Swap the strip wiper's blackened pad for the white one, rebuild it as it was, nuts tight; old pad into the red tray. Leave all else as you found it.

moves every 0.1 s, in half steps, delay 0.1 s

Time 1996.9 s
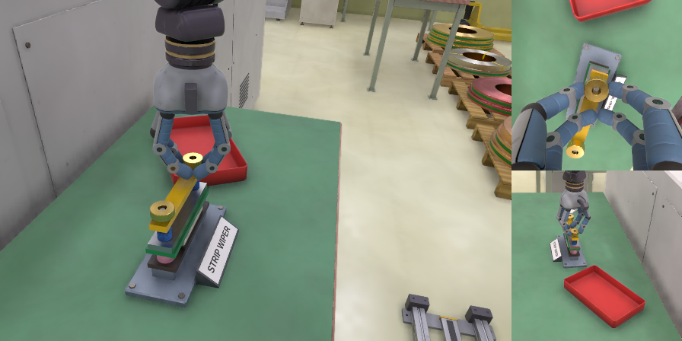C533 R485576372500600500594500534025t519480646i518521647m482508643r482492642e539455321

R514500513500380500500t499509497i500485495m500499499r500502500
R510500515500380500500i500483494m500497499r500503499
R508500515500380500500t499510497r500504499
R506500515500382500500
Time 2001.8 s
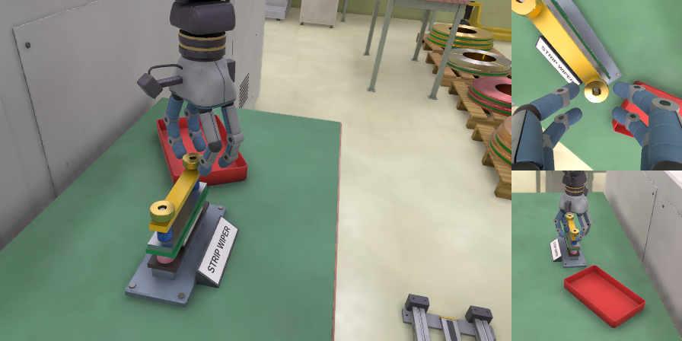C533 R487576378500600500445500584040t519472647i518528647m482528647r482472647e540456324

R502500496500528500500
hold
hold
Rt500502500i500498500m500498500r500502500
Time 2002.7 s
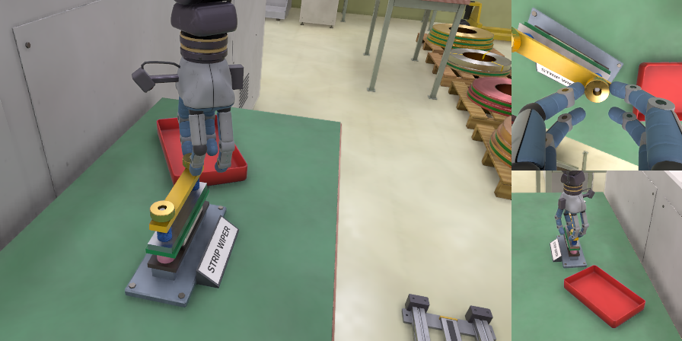C533 R487576377500600500464500593028t519479647i518523647m482522647r482478647e540456323

Rt500503499i500496499m500497499r500503499
Rt500507497i500490497m500492497r500508497
Rt500511496i500484494m500487495r500513495
Rt500512496i500483494m500487495r500513495
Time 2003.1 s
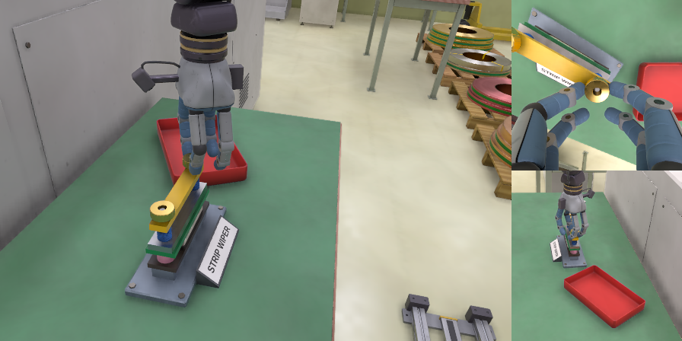C533 R487576377500600500464500593025t519480647i518521647m482514644r482486644e540456323

Rt500513495i500482493m500490496r500511496
R500500502500490500500i500482494
R498500504500478500500t500512496i500484495m500498500r500502500
R497500506500458500500t500510497i500485496m500500501r500500501
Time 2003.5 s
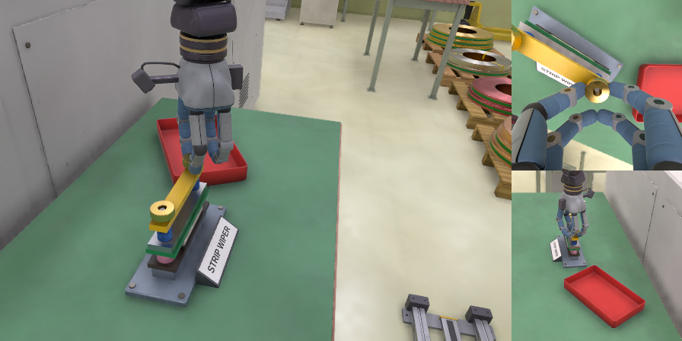C533 R487576378500600500457500591024t519481646i518521646m482507642r482494642e540456324

R495500509500440502500i500487496m500501501r500499501
R491500511500414502500t499509497i500488496m500502501r500498501
R489500511500396500500t499507498i500492498m500505502r500495502
R485500508502386500500t499506498i500493498m500506502r500494502
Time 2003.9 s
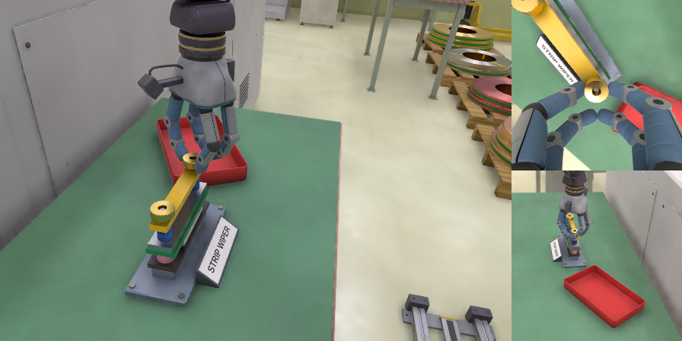C533 R486576379500600500416500555024t519481647i518520646m482509643r482491643e539457325

R485498508502384500500t499505499i500495499m500506502r500494502
R482500502502382500500r500495501
R482500500502382500500r500498500
R481500496500382502500
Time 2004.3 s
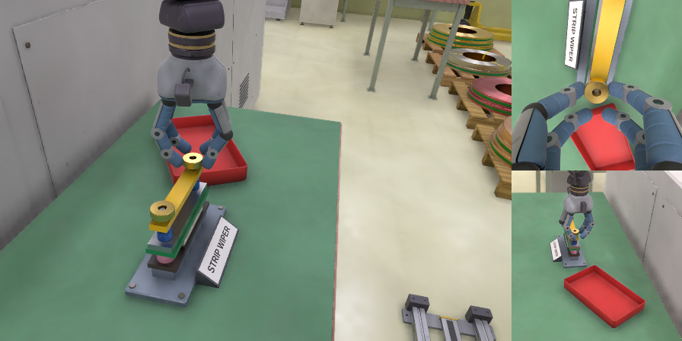C533 R482576380500600500403500477025t519480647i518521647m482514645r482485645e537458326

R483500492500384500500
R485500490502384500500
R488500485502384500500i501494498
R492500483500384502500i501495498
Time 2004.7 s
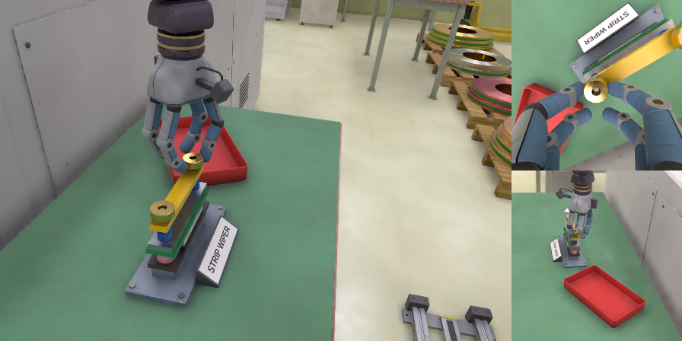C533 R480576378500600500442500419025t519479647i518521647m482515645r482486645e535458325

R494500483500384502500
R498500482500382500500i501495499m500499500
R500500482502386500500t499507497i501493498m500498499r500502500
R502500484500406500500t499508497i501492498m500497499
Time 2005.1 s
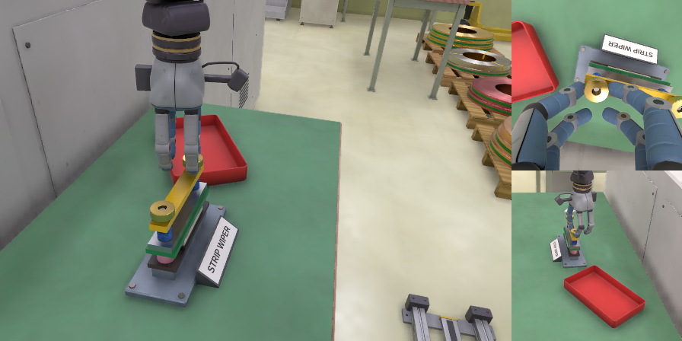C533 R479576375500600500528500404025t519480647i518521647m482514645r482486645e535457323

R505498487500430500500i501492498
R501500494500460500500t500510497i501490497m500497499r500503499
Rt500509497i501491497r500502499
Ri501491497r500502499
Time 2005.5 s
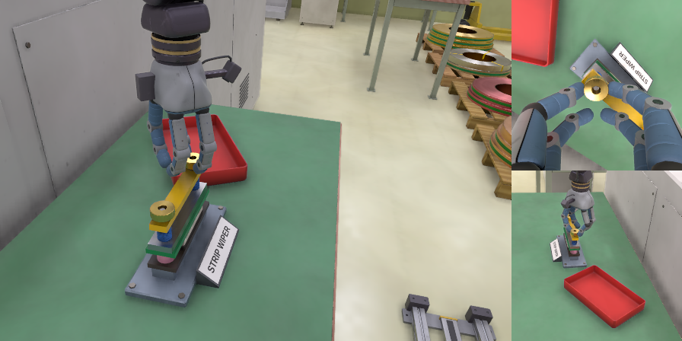C533 R479576373500600500558500419024t519480647i518520647m482511644r482489644e536457322

Ri501491497
Rt500506498i501494498m500501500r500499500
R500500500500506500500t500502499i500498499m500501500r500499500
R500500500500514500500t500499500i500501500
R498500502500528500500r500499500
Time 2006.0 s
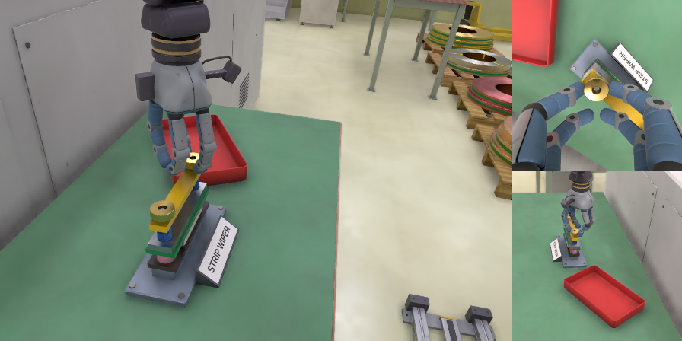C533 R479576373500600500556500417026t519479647i518521646m482511644r482488644e536457322

R497500506500544500500i500501500m500501500r500499500
R497500510500574500500t500499500i500501500m500502500r500498500
R498500514498600500500t500497499i500503500m500504500r500496500
R500500518498612500500t500494499i500507500m500510501r500490501
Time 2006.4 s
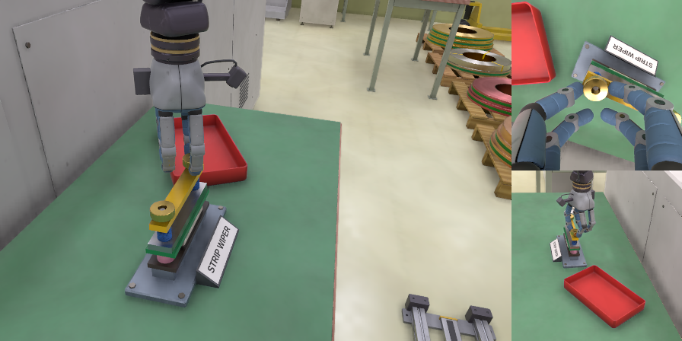C533 R479576375500600500509500400030t519476647i518523647m482513644r482487644e535458323

R502500518498616500500t500493499m500513502r500488502
R508500515500616500500t500496500i500504500m500511502r500489502
R510500515500616498500t500499500m500508502r500492502
R514500513498616498500t500501500
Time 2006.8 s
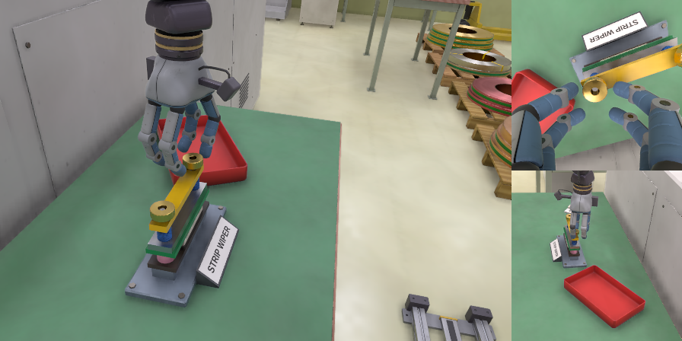C533 R480576378500600500442500418042t519471646i518528647m482525646r482475646e535458325

R513502511498616500500
R517500506500616500500
R517500504500616500500m500501500
R518500500500616500500
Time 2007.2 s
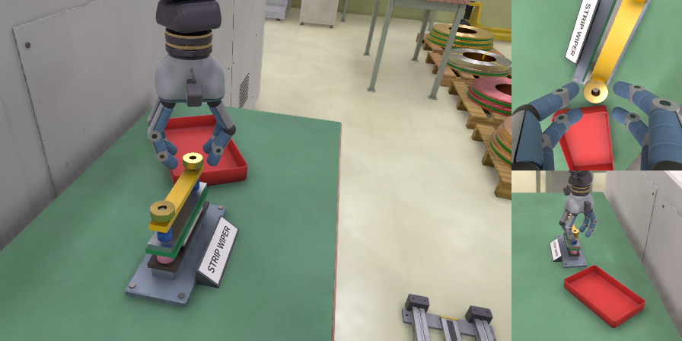C533 R483576380500600500401500486041t519471646i518528647m482527646r482473647e537458326

R518500498498616500500
R515500492498616500500
R513500490498616500500
R511500487500616500500
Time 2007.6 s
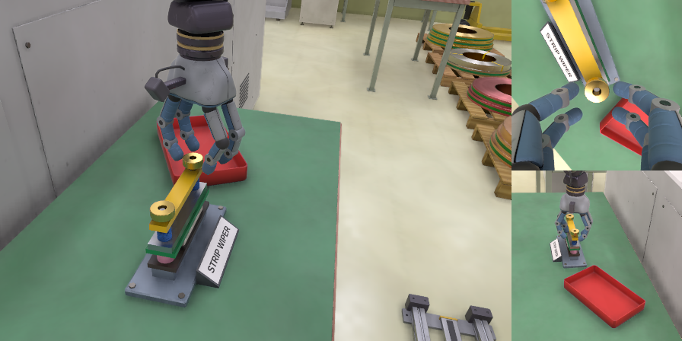C533 R486576379500600500428500570041t519471646i518528647m482528646r482472647e539456325

R511500487500616498500
R506500483498616498500
R502500482498616500500
R498500482500616500500
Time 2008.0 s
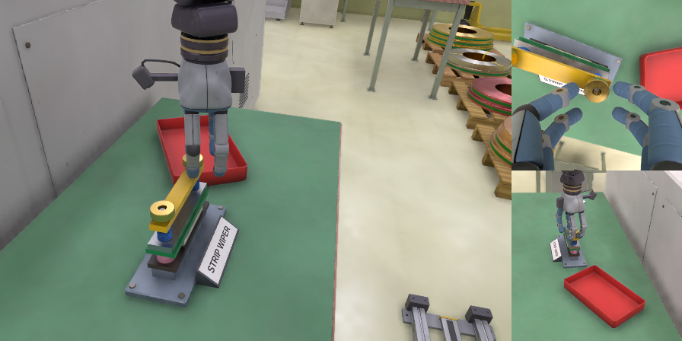C533 R488576376500600500491500600041t519471646i518528647m482528646r482472647e540455323

R496500482500616500500
R492500485498616500500
R488500485498616500500
R485502490498616500500
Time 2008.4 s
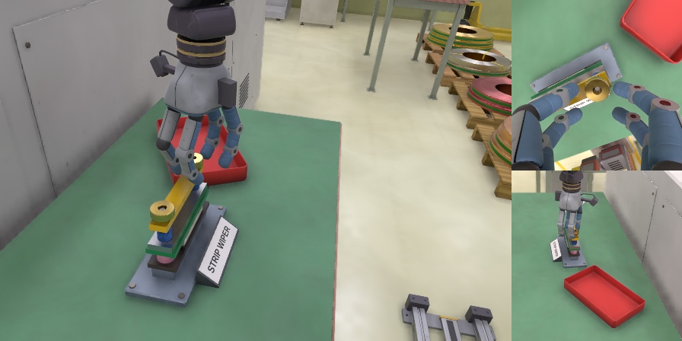C533 R486576372500600500574500568041t519471646i518528647m482528646r482472647e540455321

R485500492500616500500
R483500496500616500500
R482500498498616498500
R482502502498616498500
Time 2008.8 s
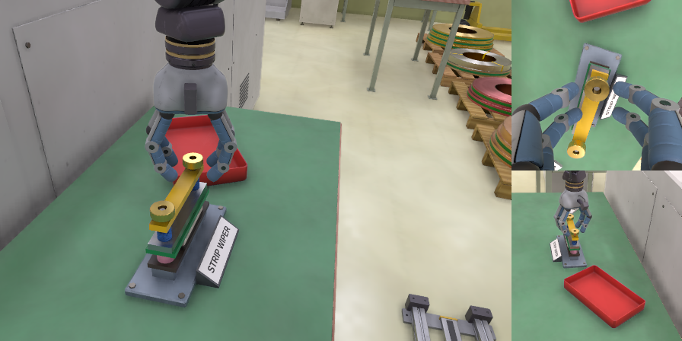C533 R483576371500600500600500493041t519471646i518528647m482528646r482472647e538455321

R484500504500608500500
R490500503500570500500
R496500502500530500500
hold
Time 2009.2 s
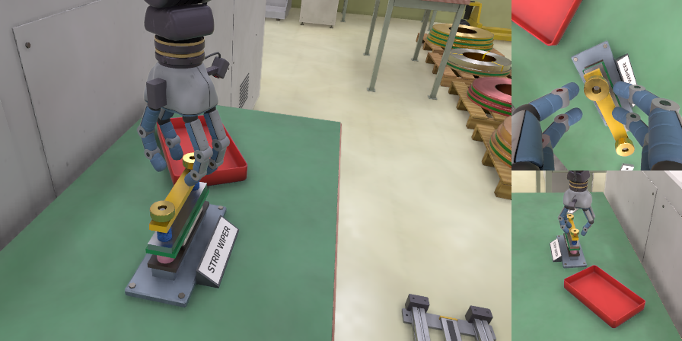C533 R481576372500600500583500445041t519471646i518528647m482528646r482472647e537456322

hold
Rt500501500i500498500m500498500r500502500
Rt500505500i500495500m500495500r500505500
Rt500508500
Rt500504500i500495500m500495500r500505500
Rt500504500i500495500m500495500r500505500
